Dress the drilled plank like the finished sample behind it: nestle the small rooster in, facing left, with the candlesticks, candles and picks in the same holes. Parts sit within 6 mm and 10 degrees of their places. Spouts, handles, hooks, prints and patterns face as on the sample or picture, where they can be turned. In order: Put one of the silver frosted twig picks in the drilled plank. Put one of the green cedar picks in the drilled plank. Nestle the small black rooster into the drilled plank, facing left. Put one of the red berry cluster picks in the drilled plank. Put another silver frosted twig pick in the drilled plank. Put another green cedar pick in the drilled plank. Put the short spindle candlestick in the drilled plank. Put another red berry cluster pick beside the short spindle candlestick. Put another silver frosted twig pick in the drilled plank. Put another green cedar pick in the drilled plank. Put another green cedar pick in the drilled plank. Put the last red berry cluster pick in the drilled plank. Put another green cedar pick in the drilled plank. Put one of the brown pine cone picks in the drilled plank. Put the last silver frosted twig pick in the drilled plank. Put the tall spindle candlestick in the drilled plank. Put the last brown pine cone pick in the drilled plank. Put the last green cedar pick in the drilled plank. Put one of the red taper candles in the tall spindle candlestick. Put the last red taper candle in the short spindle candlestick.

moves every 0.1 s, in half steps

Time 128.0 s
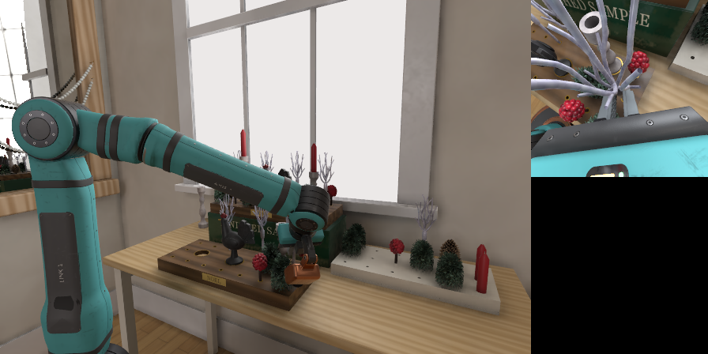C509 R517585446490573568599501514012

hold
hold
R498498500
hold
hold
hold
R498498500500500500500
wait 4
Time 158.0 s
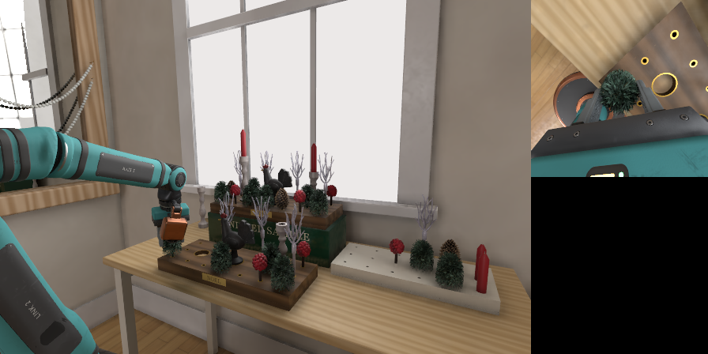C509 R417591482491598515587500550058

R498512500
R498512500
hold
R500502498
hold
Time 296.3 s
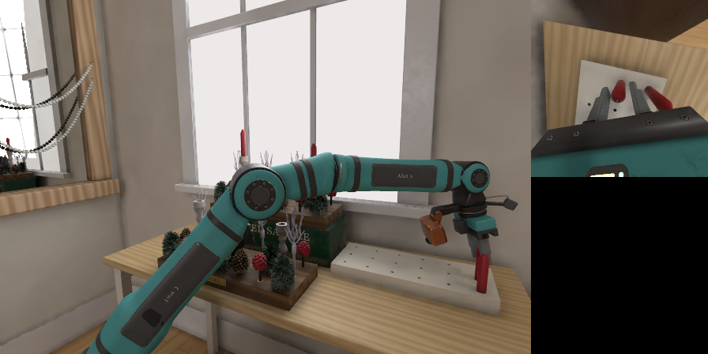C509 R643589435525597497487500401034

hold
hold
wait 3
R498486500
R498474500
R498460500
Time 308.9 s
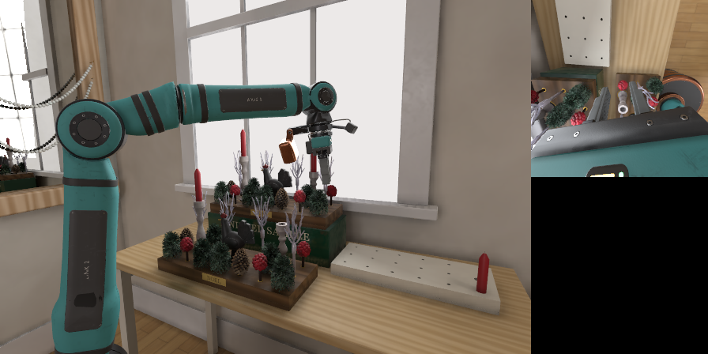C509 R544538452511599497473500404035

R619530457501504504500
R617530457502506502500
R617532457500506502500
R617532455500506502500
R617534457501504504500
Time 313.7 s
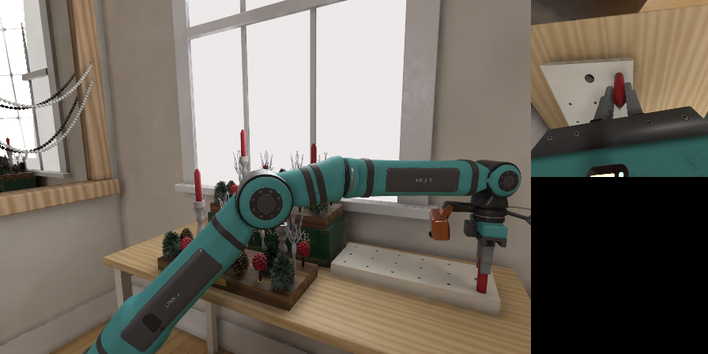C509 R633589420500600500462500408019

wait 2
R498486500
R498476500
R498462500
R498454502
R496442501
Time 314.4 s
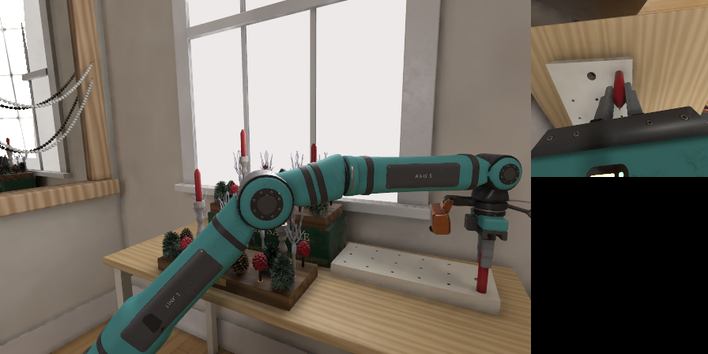C509 R633584420500600500462500408019

R490432503
R468422510
R445418519
R419418530
R403424536
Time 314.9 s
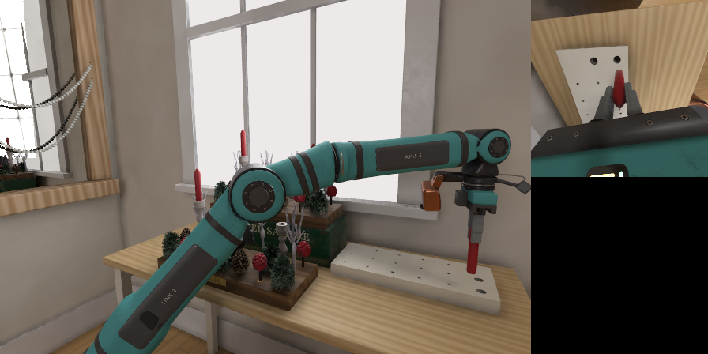C509 R626569423500600500462500408019

R390434540
R386442542
R383448543
R381452545
R381454545
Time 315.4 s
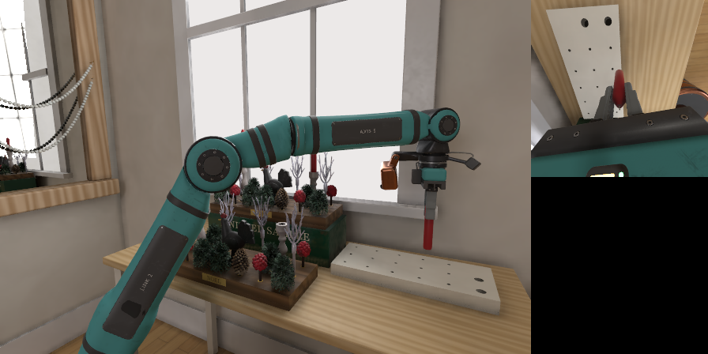C509 R601557433500600500462500408019

R379456545
R379460545
R377464544
R377464546
R377466546
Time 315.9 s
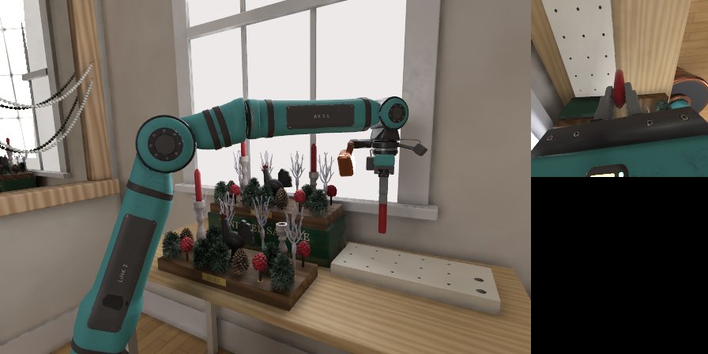C509 R575548443500600500462500408019

R377468544
R377472544
R377474544
R377476546
R375478546
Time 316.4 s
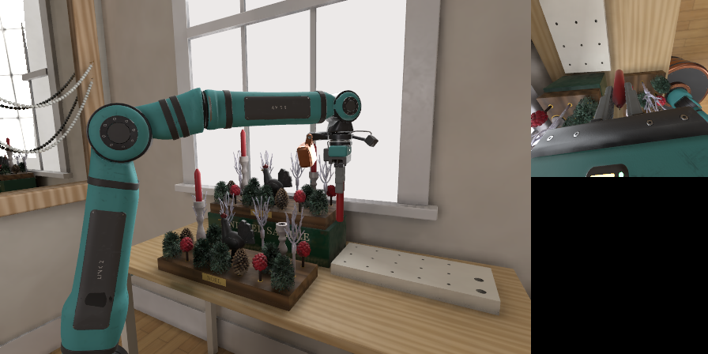C509 R548543453500600500462500408019

R375482546
R375486548
R377490546
R383498545
R394508539
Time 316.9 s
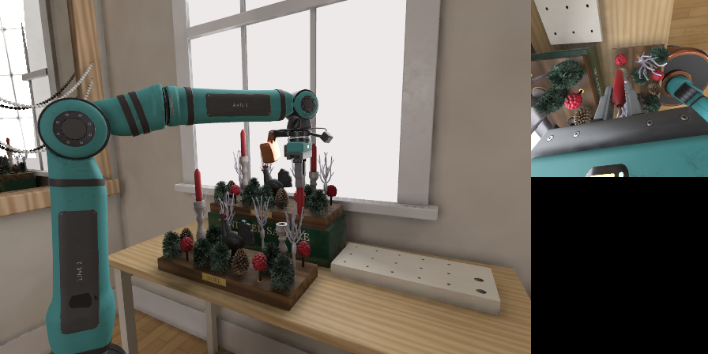C509 R521541463500600500462500408019

R419522530
R447532519
R473536509
R488530502
R496518499
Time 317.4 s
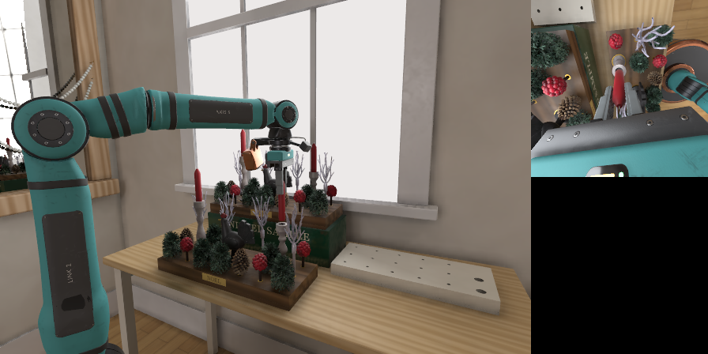C509 R510547467500600500462500408019

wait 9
R498498498
hold
hold
R498498500
R498500500
R498502500
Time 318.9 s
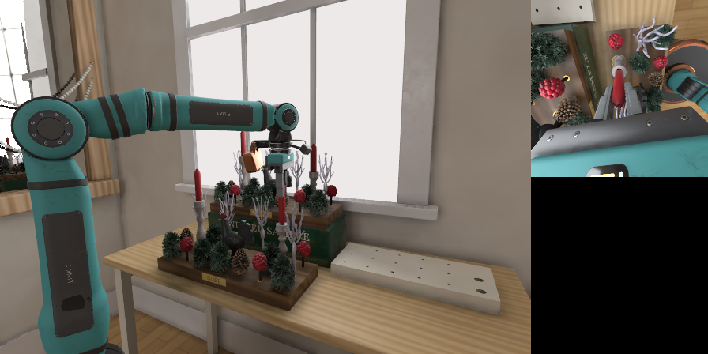C509 R510549467500600500462500408019

R498504500
R498504500
R498506500
R498506498
R498506498
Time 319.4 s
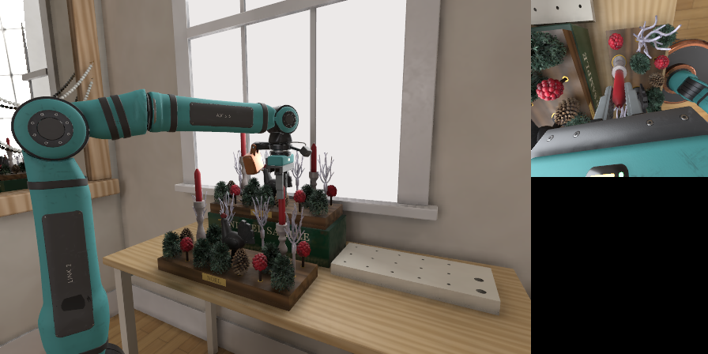C509 R510550467500600500462500408019

R498504498
hold
hold
R498500500
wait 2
R498504500
R498508500
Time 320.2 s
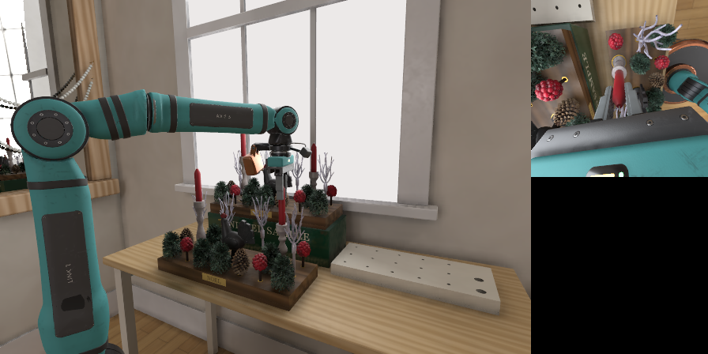C509 R510551467500600500462500408019

R498514500
R498518500
R498520498
R498520498
R498518498
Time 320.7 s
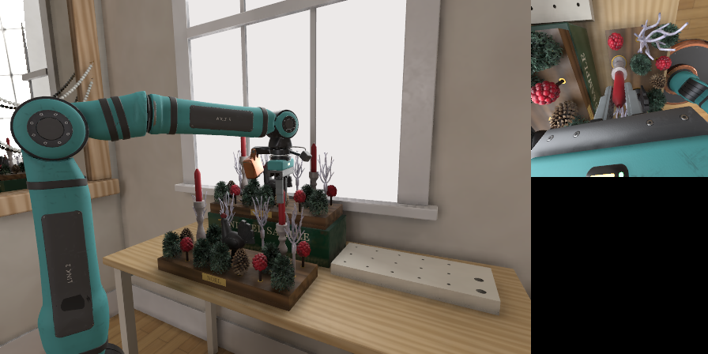C509 R510554467500600500462500408019

R498516500
R498512500
hold
hold
R498498500
hold
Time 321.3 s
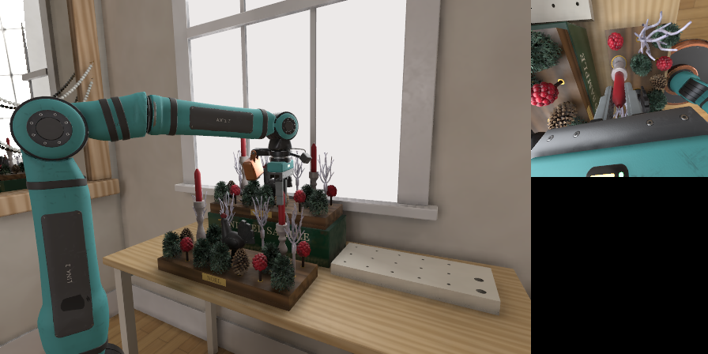C509 R510555467500600500462500408019

hold
hold
R498498498500500500515
hold
hold
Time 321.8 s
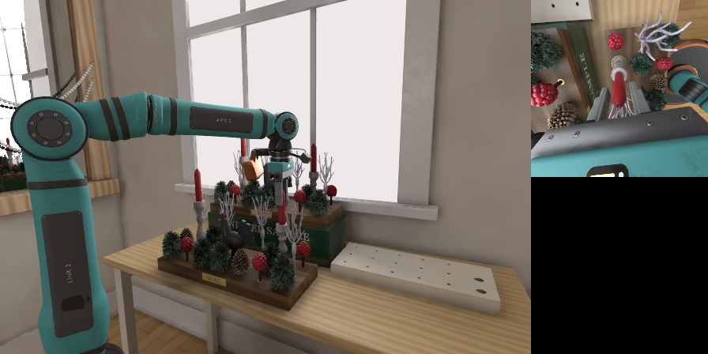C509 R510555467500600500462500408034

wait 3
R498494500
R498486500
R498464500
R497440496
R490418487
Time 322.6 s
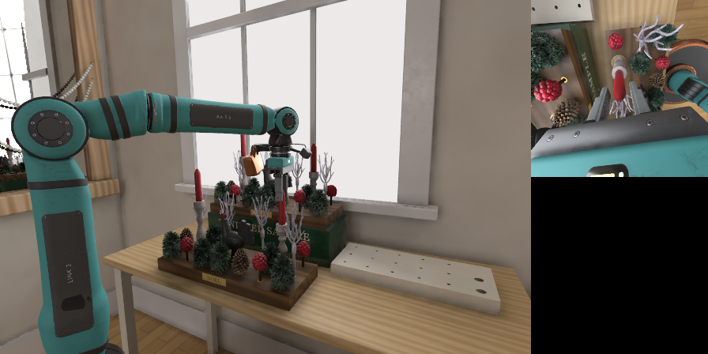C509 R510550467500600500462500408034

R482410471
R468418449
R457436428500500498500
R445466410
R438496401
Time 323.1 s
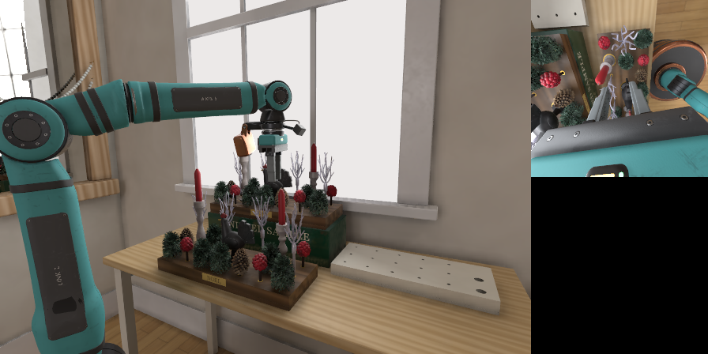C509 R503534455500600500462500407034

R442528406
R452548419
R467552445
R480542467
R490514485
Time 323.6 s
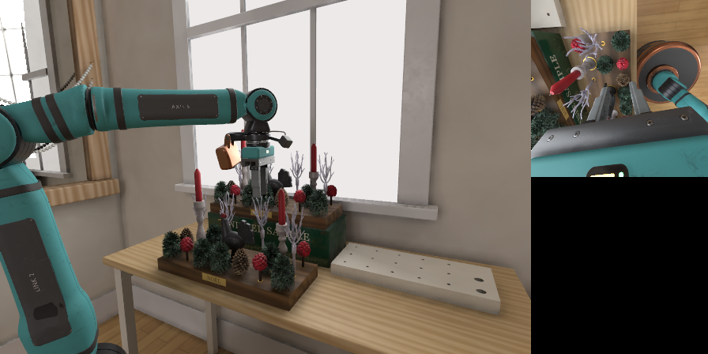C509 R494543440501600500462500407034

R495486493
R496468497
R498468500
R498478500
hold
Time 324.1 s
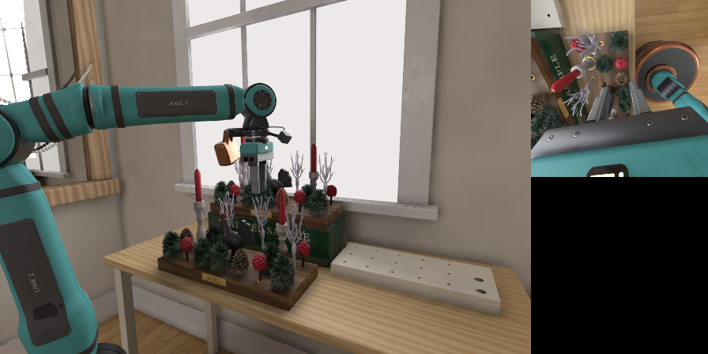C509 R494539439501600500462500407034

hold
hold
R498498498
hold
hold
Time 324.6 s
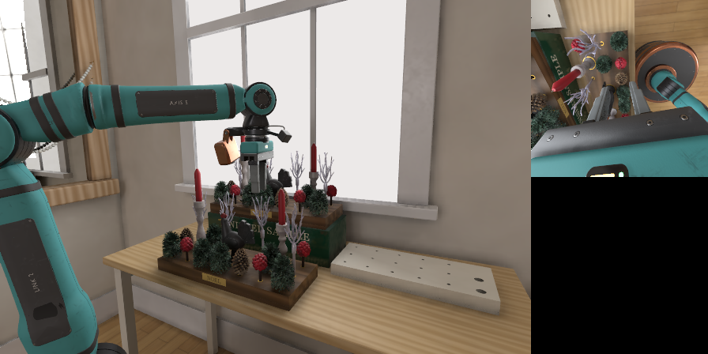C509 R493539439500600500462500408034

hold
hold
hold
hold
hold
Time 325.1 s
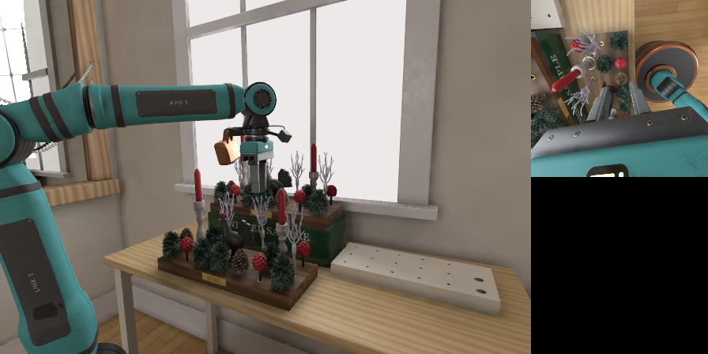C509 R493539439500600500462500408034

done
